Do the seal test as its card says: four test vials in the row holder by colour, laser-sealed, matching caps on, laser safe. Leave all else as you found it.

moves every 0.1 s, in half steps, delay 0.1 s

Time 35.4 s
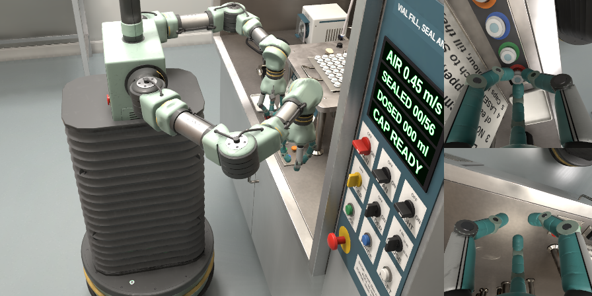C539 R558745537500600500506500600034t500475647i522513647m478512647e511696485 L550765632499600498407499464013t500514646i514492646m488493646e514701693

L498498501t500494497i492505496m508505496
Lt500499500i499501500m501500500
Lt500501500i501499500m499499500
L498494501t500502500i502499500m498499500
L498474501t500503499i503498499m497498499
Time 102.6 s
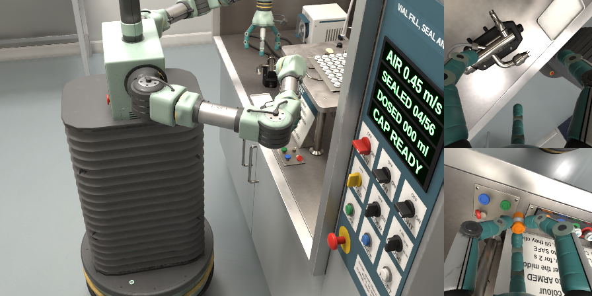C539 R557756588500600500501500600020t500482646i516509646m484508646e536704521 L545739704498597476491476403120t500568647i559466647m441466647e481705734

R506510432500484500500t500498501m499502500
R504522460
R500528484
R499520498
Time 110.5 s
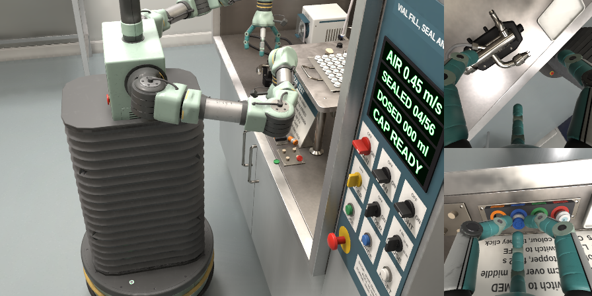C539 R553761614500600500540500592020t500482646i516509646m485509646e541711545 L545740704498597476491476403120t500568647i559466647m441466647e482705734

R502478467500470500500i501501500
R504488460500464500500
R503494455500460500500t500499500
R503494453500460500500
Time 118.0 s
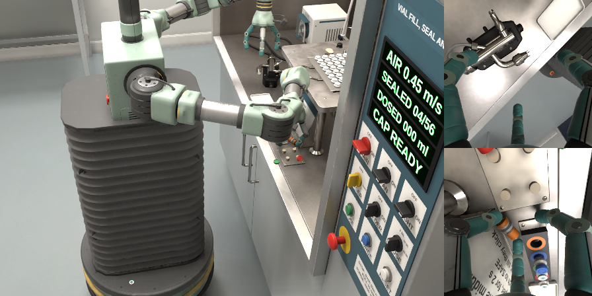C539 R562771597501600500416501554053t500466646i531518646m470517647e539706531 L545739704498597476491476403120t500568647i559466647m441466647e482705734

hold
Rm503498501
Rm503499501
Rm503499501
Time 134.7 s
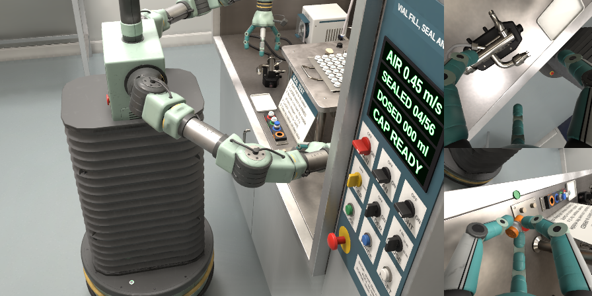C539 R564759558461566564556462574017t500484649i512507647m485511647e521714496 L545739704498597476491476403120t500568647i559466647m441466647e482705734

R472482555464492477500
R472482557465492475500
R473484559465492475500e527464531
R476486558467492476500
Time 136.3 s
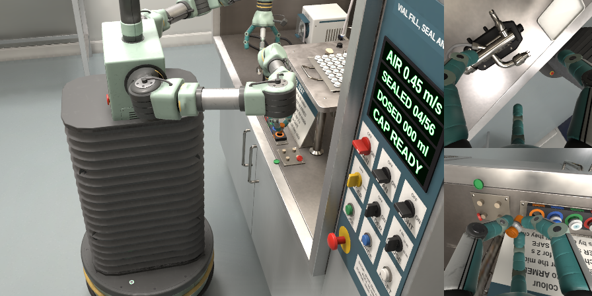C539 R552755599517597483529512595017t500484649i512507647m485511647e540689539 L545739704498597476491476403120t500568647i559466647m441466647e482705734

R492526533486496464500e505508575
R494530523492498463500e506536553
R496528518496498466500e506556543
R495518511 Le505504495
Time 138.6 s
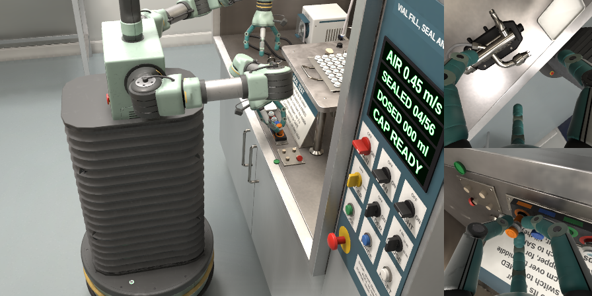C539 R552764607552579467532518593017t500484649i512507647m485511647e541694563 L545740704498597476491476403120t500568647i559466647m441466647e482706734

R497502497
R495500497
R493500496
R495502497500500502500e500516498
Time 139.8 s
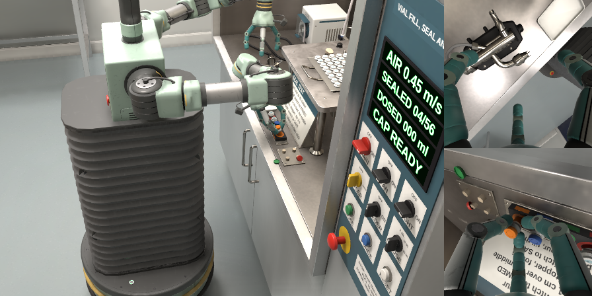C539 R552765607547581466531521593017t500483649i512507647m486511647e541697562 L545740704498597476491476403120t500568647i559466647m441466647e482706734

hold
hold
R502496499503500513500m504494498
R507494498508500525500
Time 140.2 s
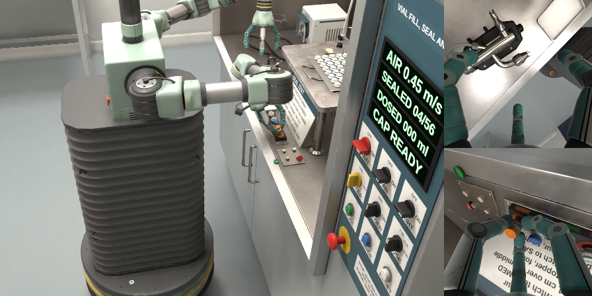C539 R552765607547581466531521593017t500483649i512507647m486511647e541696562 L545739704498597476491476403120t500568647i559466647m441466647e482706734

R509494496510500533500
R509498496512500536500
R511502498510500535500
R511506498509500531500
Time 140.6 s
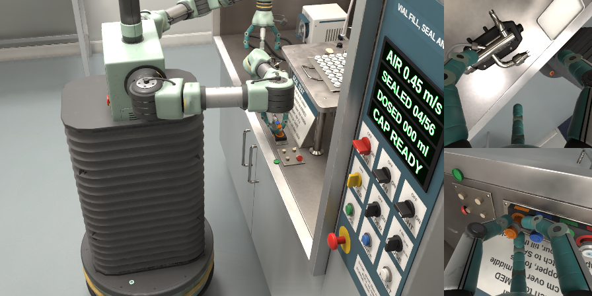C539 R552765607532590471527521594017t500483649i512507647m486511647e542699555 L545739704498597476491476403120t500568647i559466647m441466647e482706734

R507510498506498520500
R503510497
R499504498501500502500
hold
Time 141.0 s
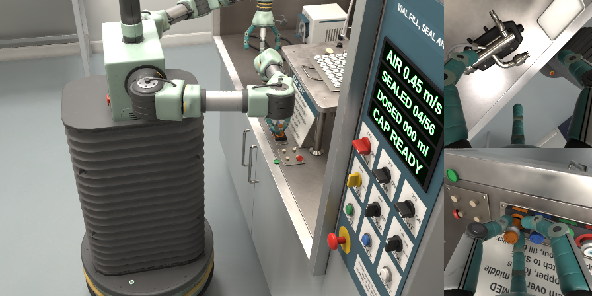C539 R554766607518595474523521595016t500483649i512507647m487510646e542702552 L545740704498597476491476403120t500568647i559466647m441466647e482706734

hold
hold
hold
Rt500496499m497502499
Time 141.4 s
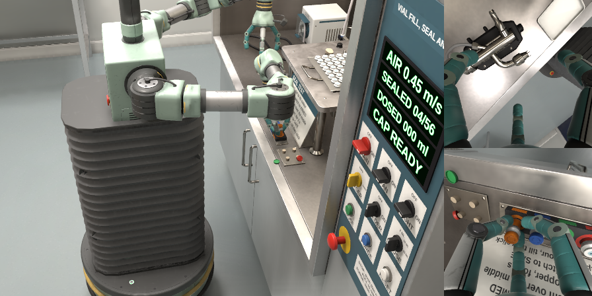C539 R553766607518595474524521595016t500484649i512507647m487510646e542702552 L545739704498597476491476403120t500568647i559466647m441466647e482706734

R499498498
Rt500496499
Rt500496499m496502500
Rt500496499m495502501
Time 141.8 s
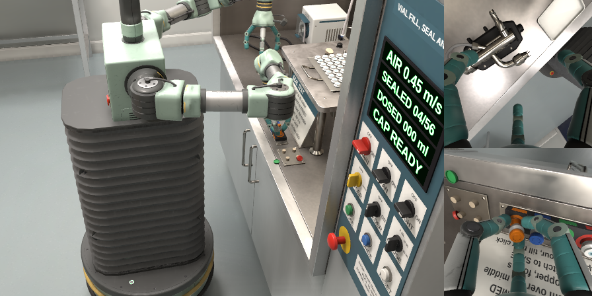C539 R554766607518595474524521595021t500479648i512507647m484511645e542702552 L545739704498597476491476403120t500568647i559466647m441466647e482706734

Rt500496499m494502501
Rt500496500
Rt500497500
hold
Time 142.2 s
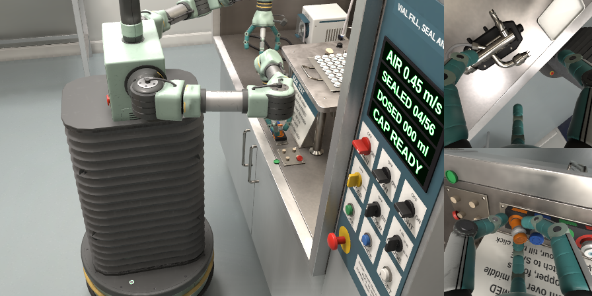C539 R554766607518595474524521595028t500474647i512507647m478513646e542702552 L545739704498597476491476403120t500568647i559466647m441466647e482706734

hold
hold
R498488500
R496478501
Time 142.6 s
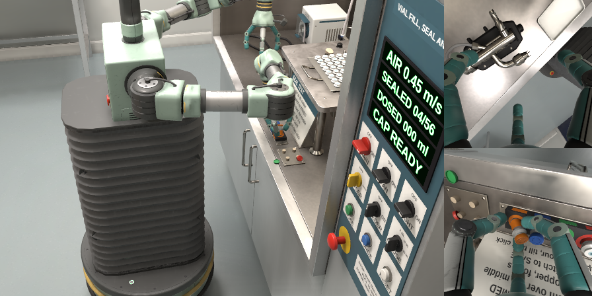C539 R554766607518595474524521595029t500473647i512507647m478514646e542702552 L545739704498597476491476403120t500568647i559466647m441466647e482706734

R495466503
R493460504
R494458507
R492462506
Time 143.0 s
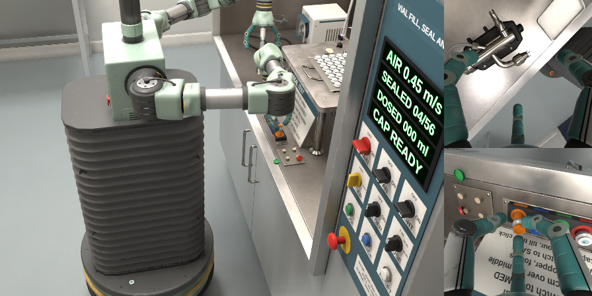C539 R553761608518595475524521595029t500473647i512507647m477514646e542699552 L545739704498597476491476403120t500568647i559466647m441466647e482706734

R495476503
hold
R499496498
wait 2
R502498500498488510500t500506499i505503499m504497500
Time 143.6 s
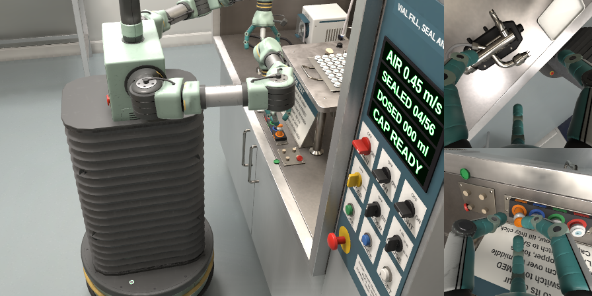C539 R552757609518595474524521595029t500473647i512507647m477514646e542695553 L545740704498597476491476403120t500568647i559466647m441466647e482706734

R506500501494478517500
R508500502492470523500t500505500i505503500
R508500502492470523500t500501499i499500499m502499499
R508500502492470525500t500504498i493496497m506497497
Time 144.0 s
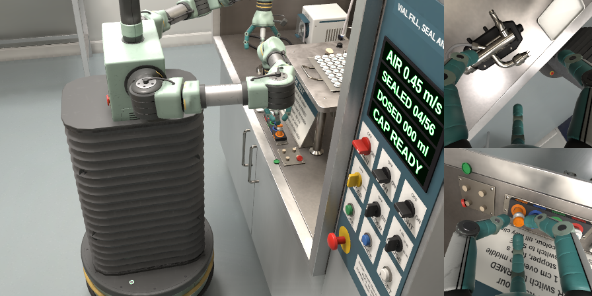C539 R553757609513596473511525596026t500479646i517510646m481511646e542694555 L545739704498597476491476403120t500568647i559466647m441466647e482706734

R508500502490470522500t500501500i501500500m501499500
R506502501491472520500t500500501
R504506499493476519500
R503512495497484514500
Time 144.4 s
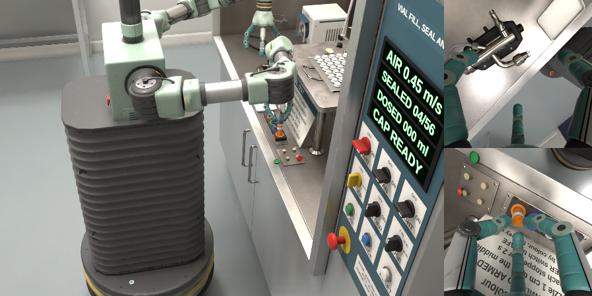C539 R555758610504595469488531594022t500480646i516509645m483510646e541692559 L545739704498597476491476403120t500568647i559466647m441466647e482706734

R502520492i501501501
R498524489
R498522489
R498514491
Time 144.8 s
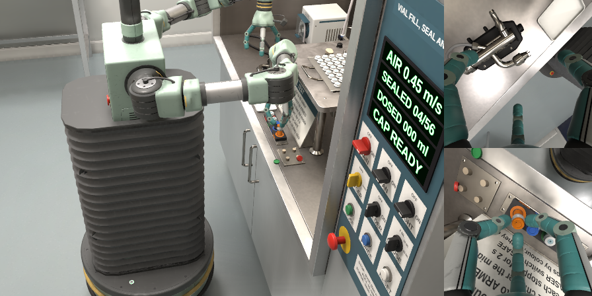C539 R555761609500595468480532593025t500480646i518510647m483510646e541694559 L545740704498597476491476403120t500568647i559466647m441466647e482706734

hold
hold
hold
Rt500504500i496498500m503499500
Rt500505500i495497500m503498500
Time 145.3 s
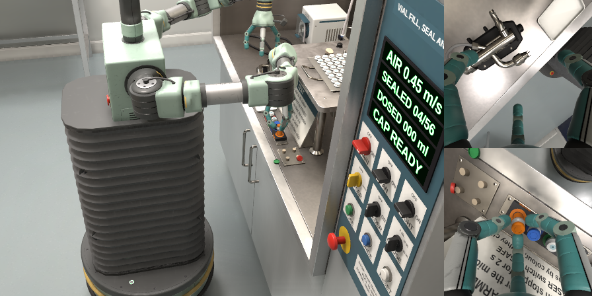C539 R555763608500595468480532593025t500480646i518510647m483510646e542696559 L545739704498597476491476403120t500568647i559466647m441466647e482706734

Rt500505500i495497500m504498500
Rt500505500i495497499m504498500
Rt500502499i497498498m502499499
Rt500504497i493496496m506497497
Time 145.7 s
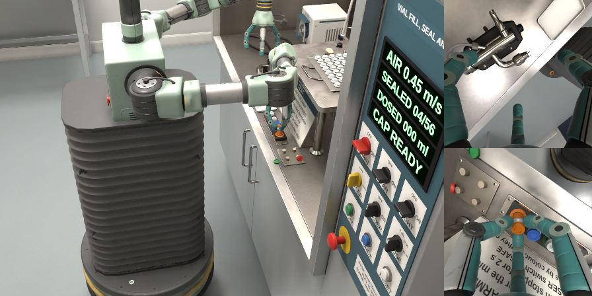C539 R555763608500595468480532593017t500484647i514508647m485509647e542696558 L545739704498597476491476403120t500568647i559466647m441466647e482706734

Rt500508496i489494494m510494494
Rt500509496i489494494m510494494
R499498498502500499500
R498496493513500499500
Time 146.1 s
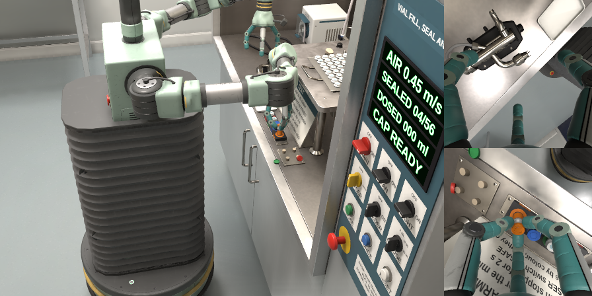C539 R555763608500595468480532593015t500485646i513508646m486508646e542696558 L545740704498597476491476403120t500568647i559466647m441466647e482706734

R499496487523500499500
R498496483531500501500t500507496
R498498483533500502500
R499500485534500502500
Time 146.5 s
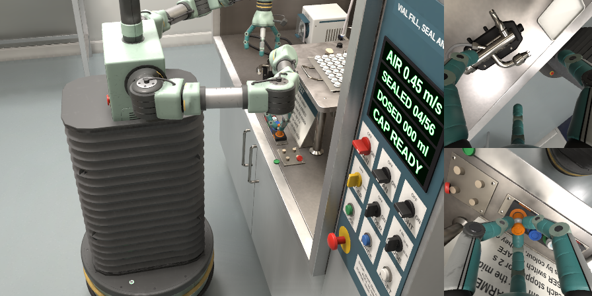C539 R555763607501598479480521596015t500485646i513508646m486508646e542698550 L545739704498597476491476403120t500568647i559466647m441466647e482706734

R499502485533500500500
R498504489523500499500
R498504493
R499506498
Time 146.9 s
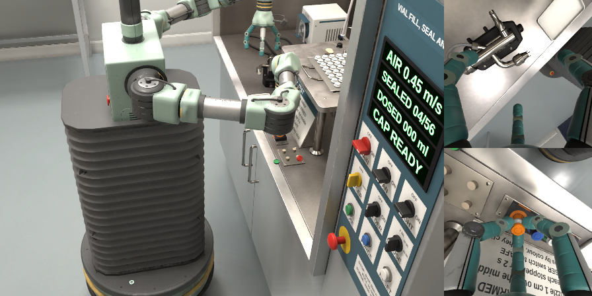C539 R555764605500600499480501598015t500485646i513508646m486508646e540705537 L545739704498597476491476403120t500568647i559466647m441466647e482706734

R498506500
hold
hold
R499498498
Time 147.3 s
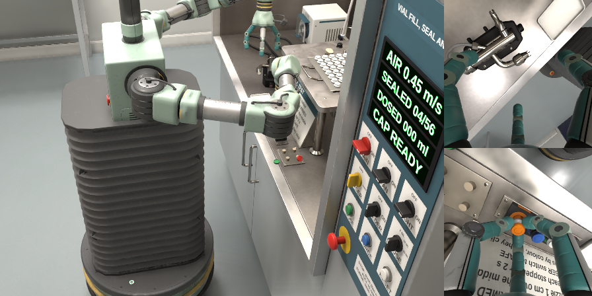C539 R555765605500600500480500598015t500485646i513508646m486508646e540706536 L545740704498597476491476403120t500568647i559466647m441466647e482706734

hold
hold
hold
R499500498
hold
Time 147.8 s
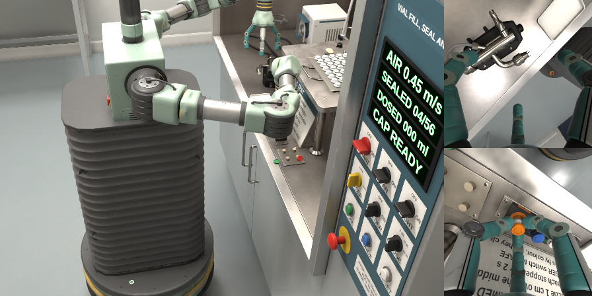C539 R555765605500600500480500598015t500485646i513508646m486508646e540706536 L545739704498597476491476403120t500568647i559466647m441466647e482706734

hold
Rm509493495
hold
hold
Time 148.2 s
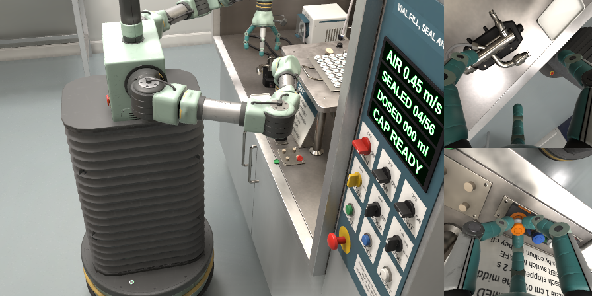C539 R555765605500600500480500598015t500485646i513507646m486508645e540706536 L545739704498597476491476403120t500568647i559466647m441466647e482706734

Rt500504499i495497498m505497498
Rt500501500i500500501m500501500
Rt500499500i501501500m499501500
Rt500498500i502501500m498502500
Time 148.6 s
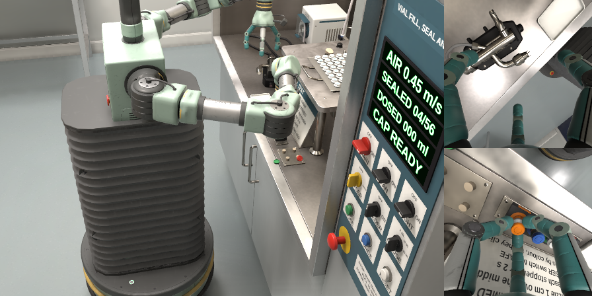C539 R555765605500600500480500598017t500484646i514508647m485508646e540706536 L545739704498597476491476403120t500568647i559466647m441466647e482706734

Rt500496499i503502499m497502499
Rt500494500i506504500m495503500
Rm496502501
Rt500496500
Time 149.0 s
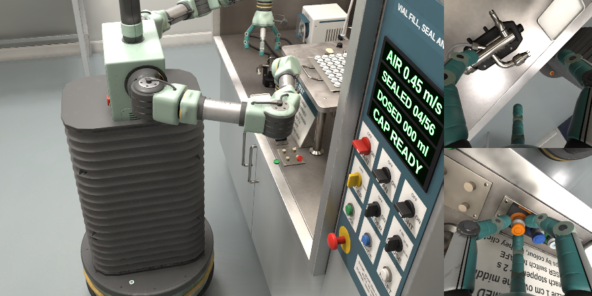C539 R555766605500600500480501598027t500479646i518511646m481511645e540706536 L545740704498597476491476403120t500568647i559466647m441466647e482706734

Rt500498500i502501500m498501501
hold
R499486498
R497462497
R491442479498498500500
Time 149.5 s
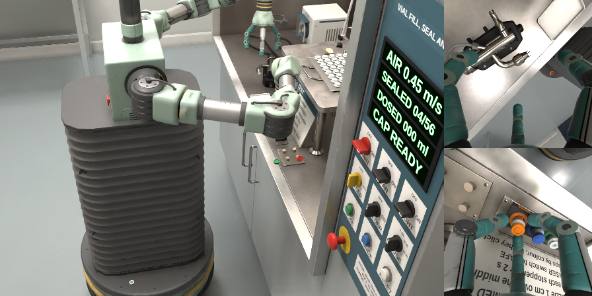C539 R555765605500600499480501598032t500476646i521512646m479512647e540706536 L545739704498597476491476403120t500568647i559466647m441466647e482706734

R479432450491494496500
R481442417483488494500
R495462394477484492500
R520488392475482494500
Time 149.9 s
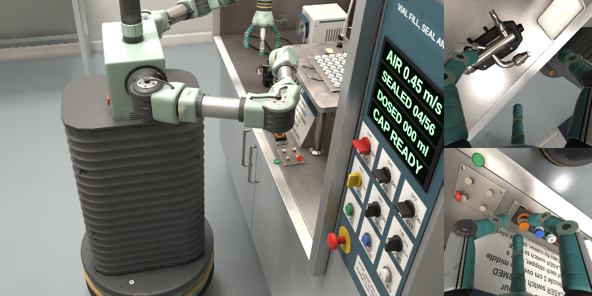C539 R553756600502600496478504597032t500476646i521512646m479512647e539697531 L545740704498597476491476403120t500568647i559466647m441466647e482706734

R539512407477484494500
R552526428481488495500
R556536448484490496500
R553534461488492497500
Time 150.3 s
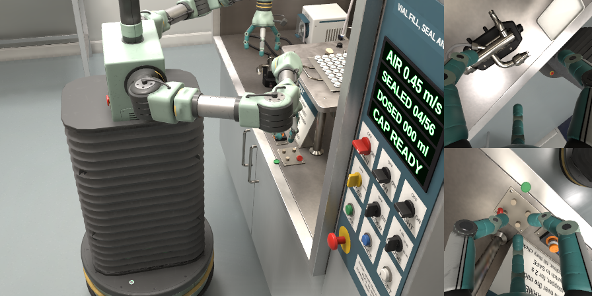C539 R559755580508598481467520592033t500476646i521512646m479512647e536692523 L545739704498597476491476403120t500568647i559466647m441466647e482706734

R544530470490494498500
R532520479
R515510487497498497500
hold
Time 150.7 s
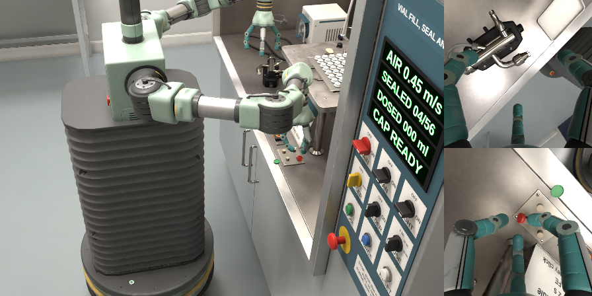C539 R568761573510596475464527589033t500476646i521512646m479512647e536693523 L545739704498597476491476403120t500568647i559466647m441466647e482706734

hold
R498498500500500500500
R498498500
hold
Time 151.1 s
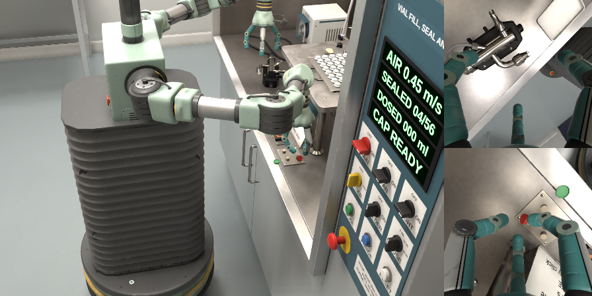C539 R569762573511596475464527589033t500476646i521512646m479512647e536694523 L545739704498597476491476403120t500568647i559466647m441466647e482706734

Rt500505502
hold
Rt500505501
Rt500506501
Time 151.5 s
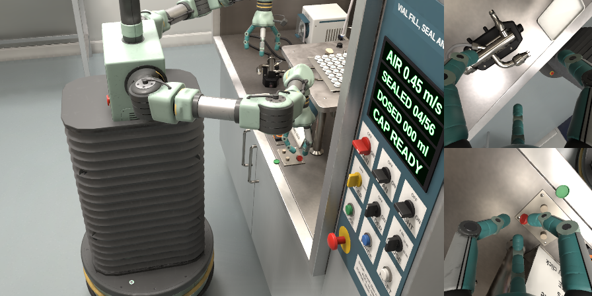C539 R569762573510596475464527589031t500478647i521512646m479512647e536694523 L545739704498597476491476403120t500568647i559466647m441466647e482706734

Rt500507500
Rt500508499
Rt500507498
hold
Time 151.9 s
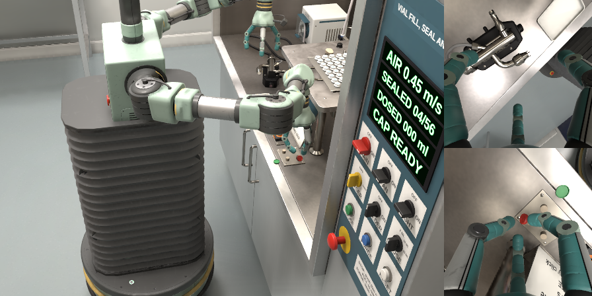C539 R569762573510596475464527589025t500488648i521512646m479512647e536694523 L545739704498597476491476403120t500568647i559466647m441466647e482706734

hold
hold
R499512496
R499524494500498500500
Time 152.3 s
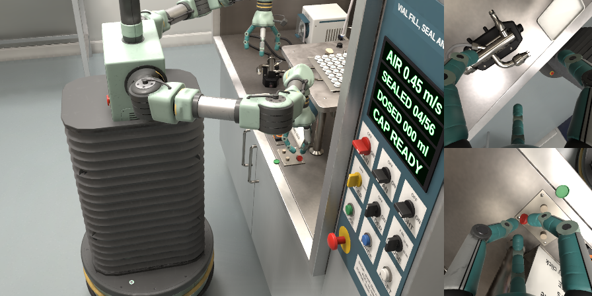C539 R569762573510596475464527589022t500492647i521512646m479512647e536694523 L545739704498597476491476403120t500568647i559466647m441466647e482706734

R502532492
R502526492
R500524492
R499518494
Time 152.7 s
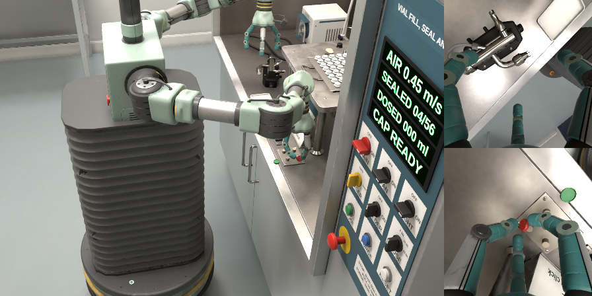C539 R569767572510596475463527589022t500492646i521512646m479512647e536697523 L545739704498597476491476403120t500568647i559466647m441466647e482706734

R499512496
hold
hold
hold
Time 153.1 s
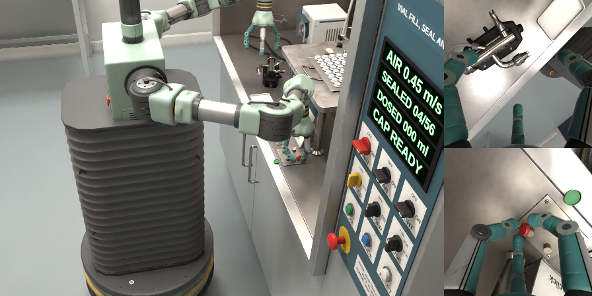C539 R570770571510596475463527589022t500492646i521512646m479512647e536699522 L545739704498597476491476403120t500568647i559466647m441466647e482706734

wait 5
R498498500i496497501m504498501
Ri494496499m506497499
Ri494496499m507496499
Ri493496498m508496497
Ri493496498m506497498
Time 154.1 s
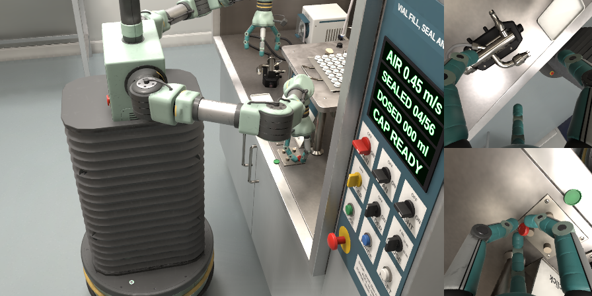C539 R570770571510596475463527589015t500492646i517509646m483510647e536699522 L545739704498597476491476403120t500568647i559466647m441466647e482706734

Ri492497498
Ri493499498
Ri494500498
hold
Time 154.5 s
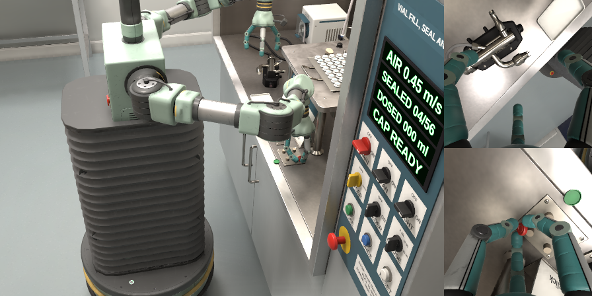C539 R570770571510596475463527589013t500492646i515507647m483508647e536699522 L545739704498597476491476403120t500568647i559466647m441466647e482706734

Rm506499498
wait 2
R495480505
R491462510
R483454527493492496500
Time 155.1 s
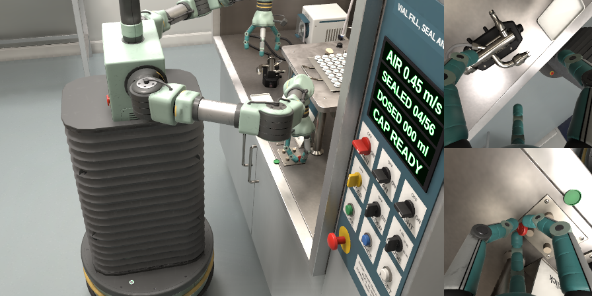C539 R570770571510596475463527589013t500492646i515507647m483508647e536698523 L545739704498597476491476403120t500568647i559466647m441466647e482706734

R476458540486486490500
R468464554479478487500
R464468563477476486500
R461472567475472486500
